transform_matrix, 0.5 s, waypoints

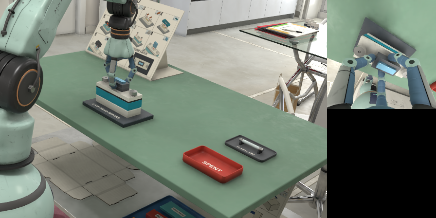R 467 211 81, 1 0 -100, -1 -100 0, 35, tips 0 -25 147, 22 13 147, -22 13 147. Base. Camera -503 -867 629, 68 61 -40, 70 -71 10
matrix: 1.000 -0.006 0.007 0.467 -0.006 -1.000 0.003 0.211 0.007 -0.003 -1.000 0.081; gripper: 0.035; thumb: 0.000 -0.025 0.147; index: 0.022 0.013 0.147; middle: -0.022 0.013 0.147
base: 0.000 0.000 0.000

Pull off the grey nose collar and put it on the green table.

matrix: 1.000 -0.005 0.007 0.467 -0.005 -1.000 0.003 0.211 0.007 -0.003 -1.000 0.081; gripper: 0.016; thumb: 0.000 -0.003 0.136; index: -0.004 -0.002 0.131; middle: 0.004 -0.002 0.131
